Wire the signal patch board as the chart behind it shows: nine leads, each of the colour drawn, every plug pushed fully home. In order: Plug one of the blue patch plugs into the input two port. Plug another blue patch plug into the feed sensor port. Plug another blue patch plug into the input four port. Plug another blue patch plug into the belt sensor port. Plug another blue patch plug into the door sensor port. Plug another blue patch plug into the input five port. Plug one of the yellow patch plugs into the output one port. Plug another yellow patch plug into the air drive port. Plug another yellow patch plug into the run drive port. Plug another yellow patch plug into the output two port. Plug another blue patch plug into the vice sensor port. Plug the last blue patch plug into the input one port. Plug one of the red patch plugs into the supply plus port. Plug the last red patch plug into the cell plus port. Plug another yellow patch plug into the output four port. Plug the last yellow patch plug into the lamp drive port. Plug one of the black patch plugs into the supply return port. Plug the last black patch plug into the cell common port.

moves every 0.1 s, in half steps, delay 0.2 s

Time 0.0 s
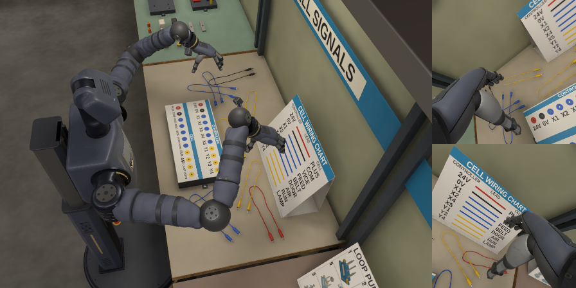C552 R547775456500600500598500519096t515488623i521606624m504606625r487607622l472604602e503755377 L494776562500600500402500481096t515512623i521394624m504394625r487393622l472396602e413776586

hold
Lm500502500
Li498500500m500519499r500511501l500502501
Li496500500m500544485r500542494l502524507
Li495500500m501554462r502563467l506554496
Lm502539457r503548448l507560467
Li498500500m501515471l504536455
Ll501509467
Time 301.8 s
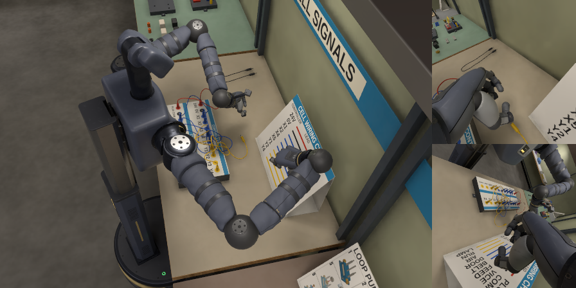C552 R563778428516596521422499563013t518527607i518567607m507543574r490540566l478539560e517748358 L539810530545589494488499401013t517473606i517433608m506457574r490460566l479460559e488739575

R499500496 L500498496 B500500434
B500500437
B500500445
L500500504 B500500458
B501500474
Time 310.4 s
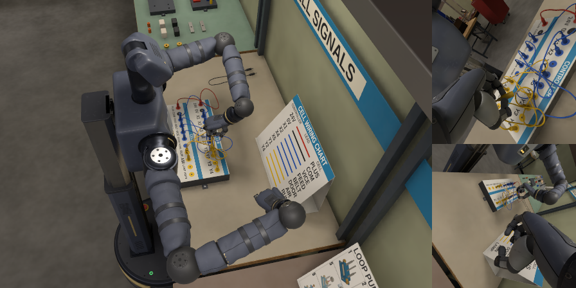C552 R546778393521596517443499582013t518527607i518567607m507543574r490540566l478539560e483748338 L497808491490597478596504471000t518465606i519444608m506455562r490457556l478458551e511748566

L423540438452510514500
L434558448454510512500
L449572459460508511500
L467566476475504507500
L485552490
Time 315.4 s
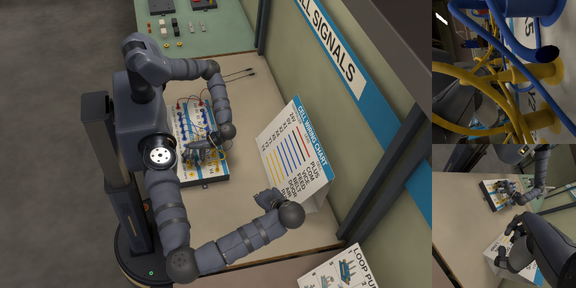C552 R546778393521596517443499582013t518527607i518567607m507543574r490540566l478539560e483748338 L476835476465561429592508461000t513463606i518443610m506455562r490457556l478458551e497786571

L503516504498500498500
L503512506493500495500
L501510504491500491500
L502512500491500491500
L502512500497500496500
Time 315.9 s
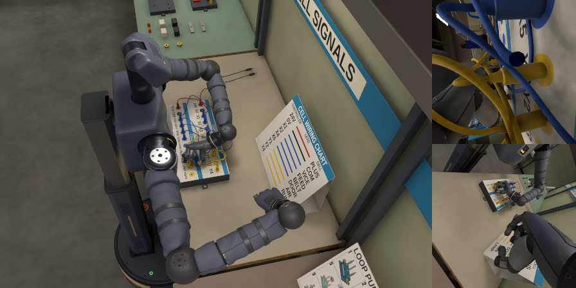C552 R546778393521596517443499582013t518527607i518567607m507543574r490540566l478539560e483748338 L476836476466560428592505461000t514463606i518443610m506455562r490457556l478458551e496786572

L500512500502498500500
L498510500
L498506500
L498506500500500500500
hold
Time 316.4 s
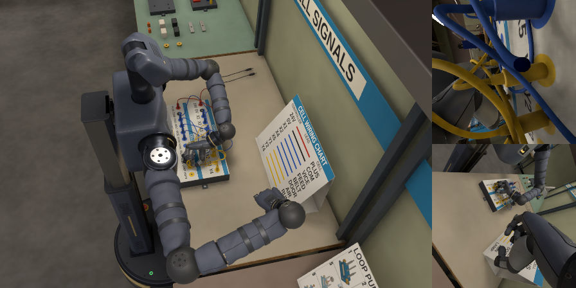C552 R546778393521596517443499582013t518527607i518567607m507543574r490540566l478539560e483748338 L476836476467560427592503461000t514464606i518443610m506455562r490457556l478458551e496786572

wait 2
L500504500t507480488i505521484m500500501l500500501
L500500500t505490494i502510491m500501505r500502504l501502502
Lt504503500i500495496m500501509r500504506l501501504
L502496500t503509501i499490498m500500507r500501505l500502504
L501474508t502510501i499490499m500500504r500500503l500501503
L503446512t501509501i499492501m500500502r500500502e506466517
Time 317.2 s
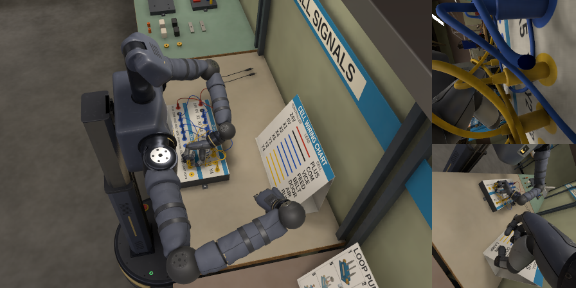C552 R546778393521596517443499582013t518527607i518567607m507543574r490540566l478539560e483748338 L476835476467560427592503461001t516465606i518441607m506457569r490460561l479459554e496786572

L504418515t501504500i500497500m500500503r500500502l500500502
L510398517t500500499i500501501r500500502
L529394526501500490500i500502500r500500502l500500502
L552404535502498480500t499498500r500500502
L575434549506498468500l501500501
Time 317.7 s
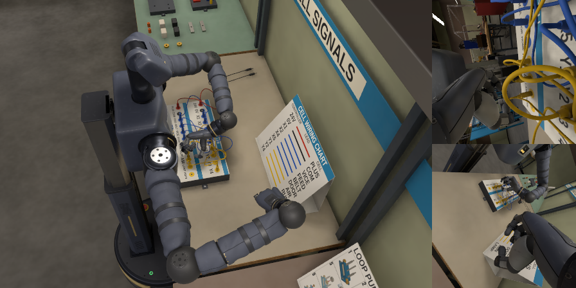C552 R546778393521596517443499582013t518527607i518567607m507543574r490540566l478539560e483747338 L478816480468561427592502461014t518474606i517432608m506456574r490460565l478460557e498772578

L591464562511498461500l501500501
L598486573513500461500
L595502578515500462500
L590510586517502464500e476462527
L585514591518504466500e474466527
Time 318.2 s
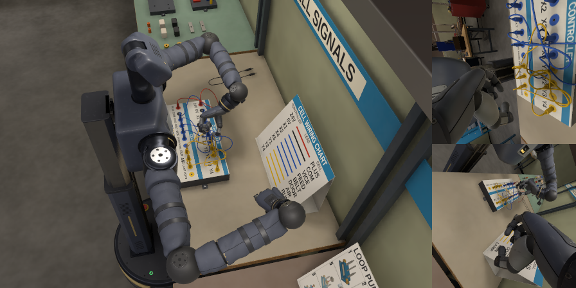C552 R546778393521596517443499582013t518527607i518567607m507543574r490540566l478539560e483747338 L502804496491573432589476462012t517472606i517433608m506456574r490460566l479460559e494757587

L581514597520504468500
L574514600522504470500
L570514603524504473500
L565514607525504475500
L559510610527504477500
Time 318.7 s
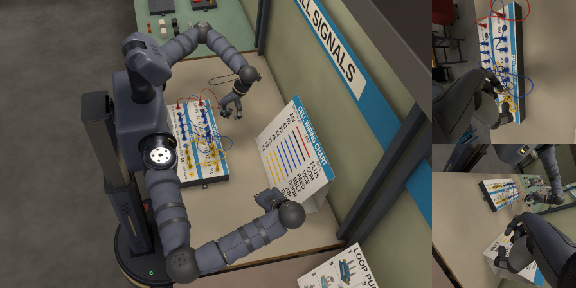C552 R546778393521596517443499582013t518527607i518567607m507543574r490540566l478539560e483747338 L525807522512583446578458453012t517472606i517433608m506456574r490460566l479460559e487751594

L555508612527504479500
L550508615528504481500
L544508618528504483500e478488513
L538506620530506486500e474486515
L533504621530506488500e476490513
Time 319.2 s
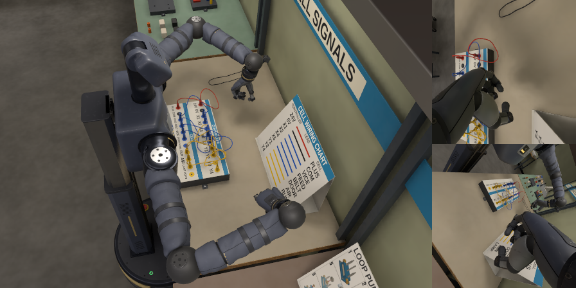C552 R546778393521596517443499582013t518527607i518567607m507543574r490540566l478539560e483747338 L541809553527590466567457440012t517472606i517433608m506456574r490460566l479460559e480748598

L529506622531504490500e476496513
L525508624533504490500e478496511
L517512625533504492500
L511516624533502494500
L505524624533502496500
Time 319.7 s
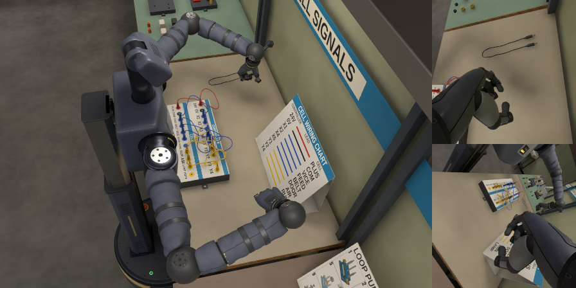C552 R546778393521596517443499582013t518527607i518567607m507543574r490540566l478539560e483747338 L550811587536593490560469426012t517472606i517433608m506456574r490460566l479460559e474746602

L499534621532502498500
L494550614532502500500
L491568604530502502500
L490582583526500503500
L488588561520500502500
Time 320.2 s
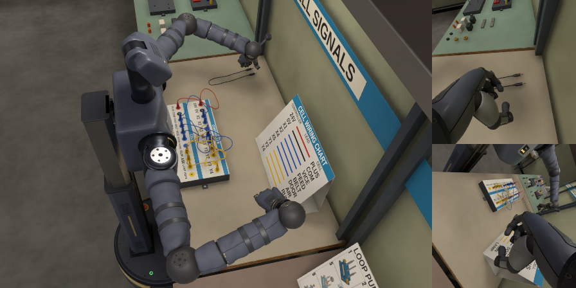C552 R546778393521596517443499582013t518527607i518567607m507543574r490540566l478539560e483747338 L550819620538591515558490419012t517472606i517433608m506456574r490460566l479460559e472751603

L492582531
L497568510
L498540500e513510492
Le506498497
hold
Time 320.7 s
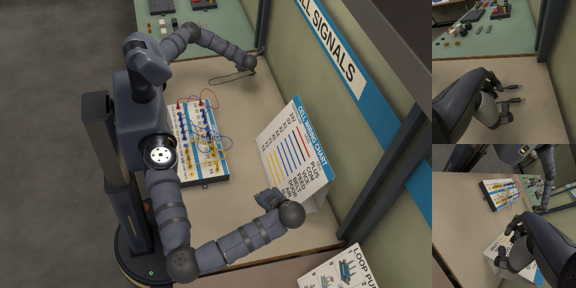C552 R546778393521596516443499582013t518527607i518567607m507543574r490540566l478539560e483747338 L549839631537589525558499418012t517472606i517433608m506456574r490460566l479460559e476759600

hold
hold
hold
L508516513502498500500
L517534524
L515544522500498500500
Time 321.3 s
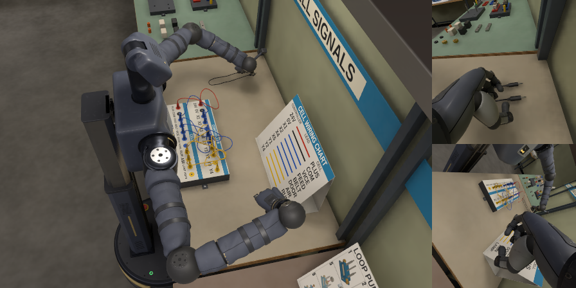C552 R546778393521596517443499582013t518527607i518567607m507543574r490540566l478539560e483748338 L549840632537589526558499418012t517472606i517433608m506456574r490460566l479460559e477759599

L508546513500496500500
L503538506
L502528502
L500514500
hold
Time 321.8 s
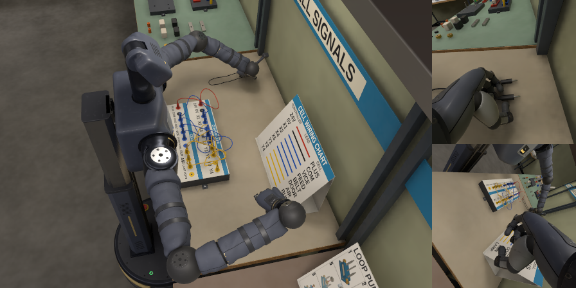C552 R546778393521596516443499582013t518527607i518567607m507543574r490540566l478539560e483748338 L552851636536589527560500420012t517472606i517433608m506456574r490460566l479460559e483766594

hold
Lt500498501i500503501
Lt500496501i501504501
Li501505500
Li501505500
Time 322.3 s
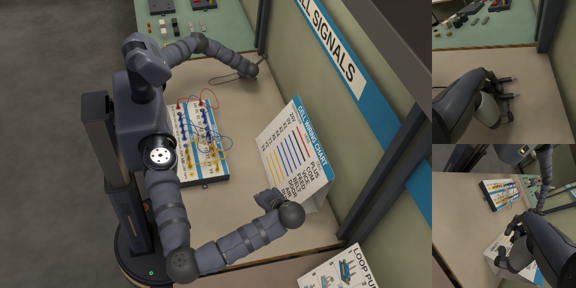C552 R546778393521596517443499582013t518527607i518567607m507543574r490540566l478539560e483748338 L552851636537589527560500420011t518471606i517435608m506456574r490460566l479460559e483767594

Lt499498500i500505500
Lt499498500i500505500
Lt499497500i500505500
Li501505500
Lt500494497i501506497m500500499r500500499
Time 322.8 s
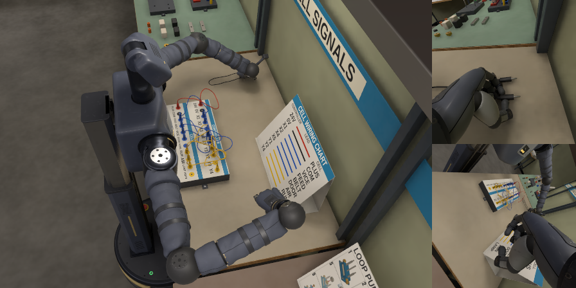C552 R546778393521596517443499582013t518527607i518567607m507543574r490540566l478539560e483748338 L552851636537589527560500420003t518468606i518442608m506456574r490460566l479460559e483767594

Lt501487493i502512492m500500497r500500497l500500498
Lt502481489i504516488
Lm500500497r500500497l500500497
Lt502481490i500516490m500500497r500500497
Lt502482490m500500497r500500497l501499498
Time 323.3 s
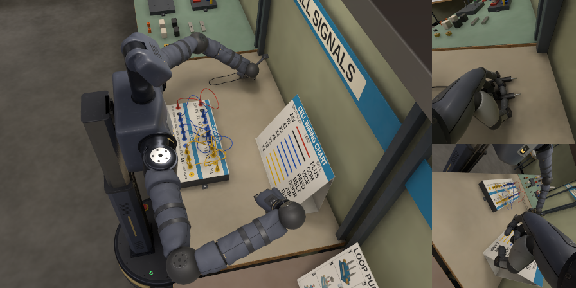C552 R546778393521596517443499582013t518527607i518567607m507543574r490540566l478539560e483748338 L552852636537589527560500420000t518465605i520445607m507456571r490460564l479460557e483767594

Lm500500497r500500497l501499498
L498502502
L498478500t501483491i503516490m500500497r500500497l500500498
L496448498
L493416491t501487493i502513492m500500497r499499498l500500498
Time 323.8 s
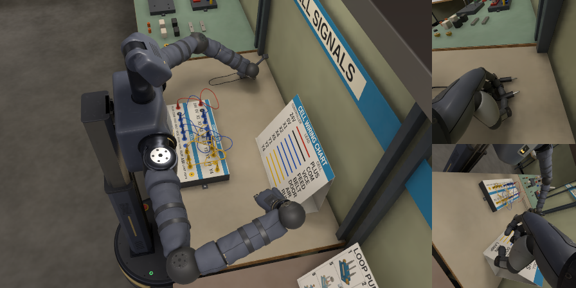C552 R546778393521596517443499582013t518527607i518567607m507543574r490540566l478539560e483748338 L552851636536589527560500420000t518465606i519445607m507456567r491460559l479459554e482766595

L484400480t501491495i502509494r499499498l500499498
L474394467494494503500t501489494i502511493m500499498
L463396453485488508500t501488493i502512492r500499499l500499499
L453408438476482513500t501486492i502513491r500498499
L443424424468478514500t502485491i503515490
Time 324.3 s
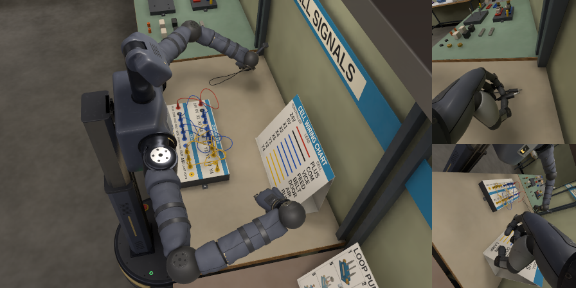C552 R546778393521596517443499582013t518527607i518567607m507543574r490540566l478539560e483748338 L547827630534590525562498422000t517465606i519445607m507455563r490459556l478459551e472752603

L438444418466474516500
L434458415464472518500
L432472413463472520500e481488506
L432480413463472520500e481490506
L432488413461472519500
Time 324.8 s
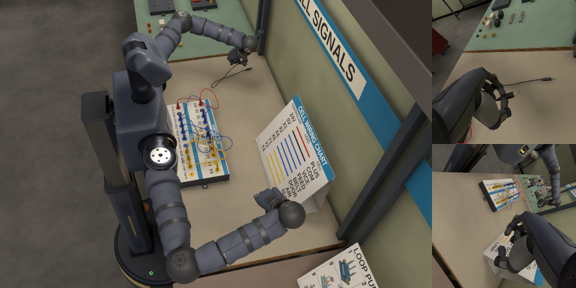C552 R546778393521596517443499582013t518527607i518567607m507543574r490540566l478539560e483748338 L530811608518598503579487440000t517465606i519445607m507455562r490457556l478458551e465746606

L432494415462472517500
L430502417464472518500
L432508417461472519500
L432514417461472519500
L434520417462472517500
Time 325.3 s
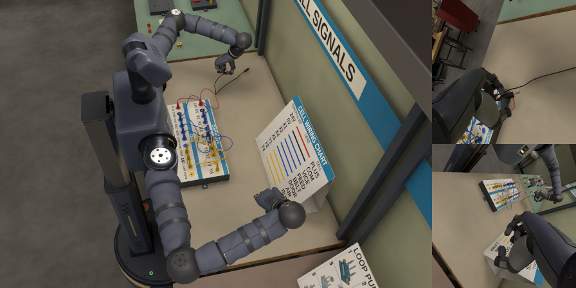C552 R546778393521596517443499582013t518527607i518567607m507543574r490540566l478539560e483748338 L511809584506596474593485466000t517465606i519445607m507455562r490457556l478458551e457748608

L435530421462472517500
L439538426464474518500
L445552437466476516500
L456564448468476514500t501485491
L472560466479484509500e496514500
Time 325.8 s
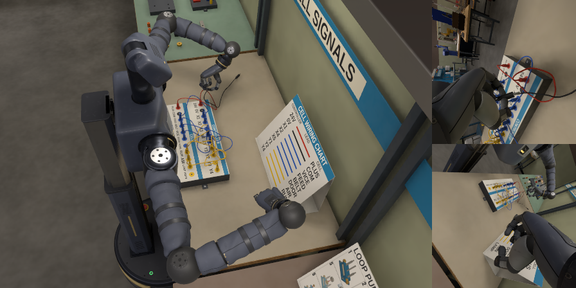C552 R546778393521596517443499582013t518527607i518567607m507543574r490540566l478539560e483748338 L494816562501583444600494494000t517465606i519445607m507455562r490457556l478458551e447753610

L486550484
L497532494
L498520498t500486492i502514491
L498510500t500488493i502512492
L498504500t500493496i501508495
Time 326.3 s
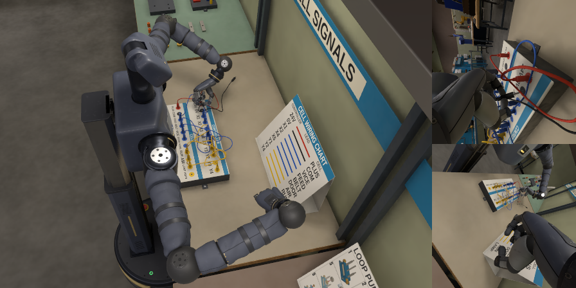C552 R546778393521596516443499582013t518527607i518567607m507543574r490540566l478539560e483748338 L489829555503576435600500504000t517465606i519445607m507455562r490457556l478458551e448756609

Lt500494497i500507496
Li501507496
Li502508496
hold
hold
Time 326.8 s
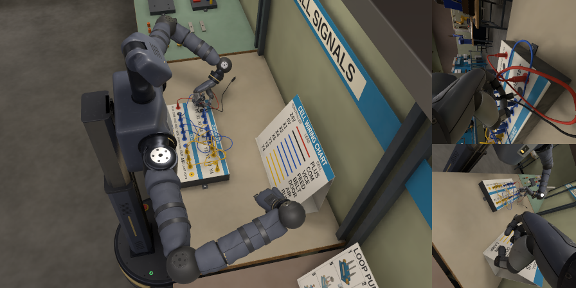C552 R546778393521596516443499582013t518527607i518567607m507543574r490540566l478539560e483748338 L488830555502576435600500504001t516465606i519444607m507455562r490457556l478458551e448756609

hold
hold
L492504497504500500500
L487506494508500501500
L489506495
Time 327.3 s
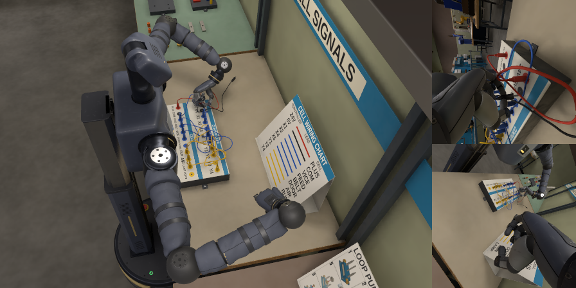C552 R546778393521596516443499582013t518527607i518567607m507543574r490540566l478539560e483748338 L488830555503576435600500504001t515465606i520445608m507455562r490457556l478458551e447756609

L495504495
L497504496
L499504496
L499504494
L497506492
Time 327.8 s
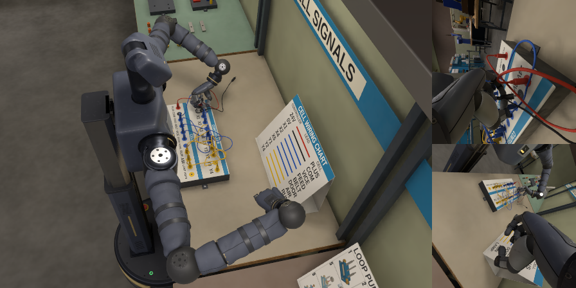C552 R546778393521596516443499582013t518527607i518567607m507543574r490540566l478539560e483748338 L486831554502578438600500504001t515465606i520445608m507455562r490457556l478458551e447756609

L495506491
L497506494
L500504498
L505504505498500500500
L507500507486500500500
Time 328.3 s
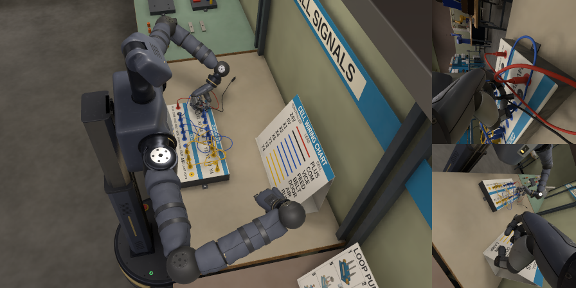C552 R546778393521596517443499582013t518527607i518567607m507543574r490540566l478539560e483748338 L485833552502578437600500504001t515465606i520445608m507455562r490457556l478458551e448757609

L505498509472500499500
L503498510464500498500
L503498512466500498500t503492497
L504498513480500500500t504490496i501510495
L504500513t504488494i501511493
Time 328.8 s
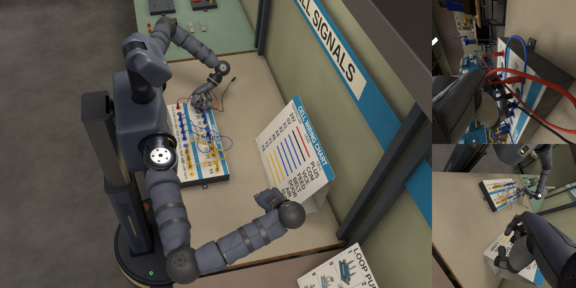C552 R546778393521596517443499582013t518527607i518567607m507543574r490540566l478539560e483748338 L486832554503563423600500504000t515465606i520444608m507455562r490457556l478458551e447759609

L504502513t503487493i500513492
L504504515t503485492i500515490
L503506510500500500500t503484491i502517489
L503506504
L502506500t504484491
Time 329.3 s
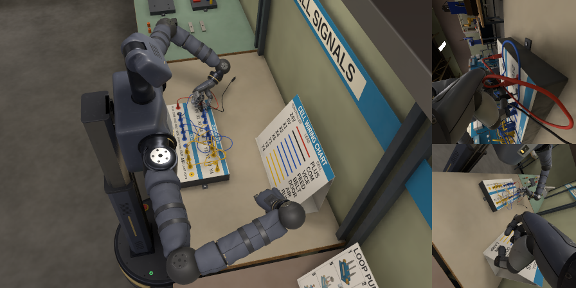C552 R546778393521596517443499582013t518527607i518567607m507543574r490540566l478539560e483748338 L487831557503558419600501504000t516464606i519444609m507455562r490457556l478458551e448759609

hold
hold
hold
L502510502502500502500t504480488i504521485
L504516500503500504500t504479487i504522484
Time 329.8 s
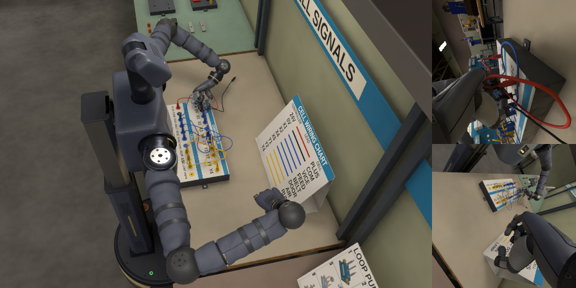C552 R546778393521596517443499582013t518527607i518567607m507543574r490540566l478539560e483748338 L487832556503558419600501504000t516464606i519444609m507455562r490457556l478458551e448759609

L504518500503500504500t505479486
L504518502503500504500
L504520502503500506500
L504520502503500506500
L504520502503500506500
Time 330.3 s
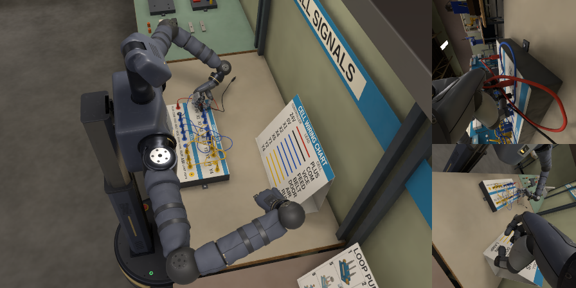C552 R546778393522596517443499582013t518527607i518567607m507543574r490540566l478539560e483748338 L487834557500560420600504504000t514464605i518444609m507455562r490457556l478458551e451761608

L501518504503500506500
L504514502503500506500
hold
L503512504500500498500
L501514506497500492500
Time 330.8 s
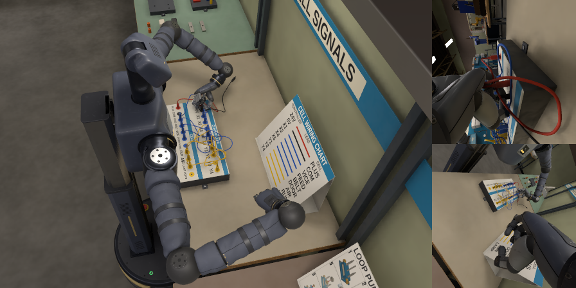C552 R546778393521596517443499582013t518527607i518567607m507543574r490540566l478539560e483748338 L488835557497562421599510504000t514463605i518443609m507455562r490457556l478458551e453762608

L503514504497500488500
L504514502497500490500
L504516502
L502516500502500500500
L500512500502500502500
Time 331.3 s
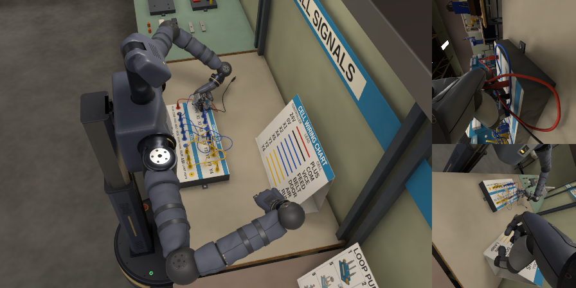C552 R546778393522596517443499582013t518527607i518567607m507543574r490540566l478539560e483748338 L488836557501559419600503503000t514463605i518443609m507455562r490457556l478458551e451761608

L500510500
L500508500
hold
hold
L500504500t506481489i505520485m500500501r500500501l500500501
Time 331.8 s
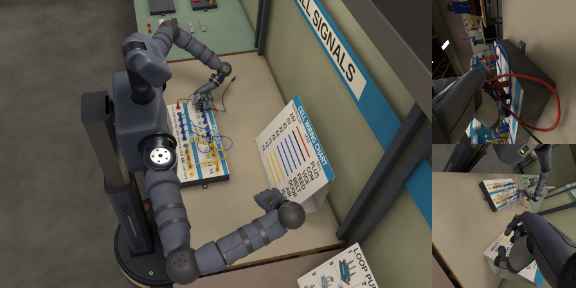C552 R546778393521596517443499582013t518527607i518567607m507543574r490540566l478539560e483748338 L488836557500560420600504503000t514464605i518444609m507455562r490457556l478458551e451761608

L500502500500500500500t504492497i502509492m500501505r500502503
L500502498t503504500i500495498m500501506r500502506l501502504
L500498500t502508501i499490499m500502508r500502508l501503507
L501478510t502510503i499489500m500500503r500501507
L499454522502500500500t501507501m500500505r500500506l500501504e483474506
L500434530510504499500t500502500i499498500r500500502
L504426533520510498500i500501500
